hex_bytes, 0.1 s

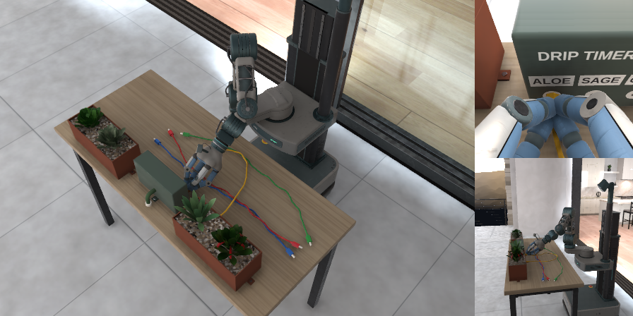R -176 1359 960, -60 56 -57, -20 58 79, 0, tips 0 -7 159, 11 0 160, 0 10 158, -13 0 158. Camera 1415, -1 78 62, 100 1 0

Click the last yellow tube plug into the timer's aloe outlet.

800800800800800800FFF8007838268778008318008718257A0800826
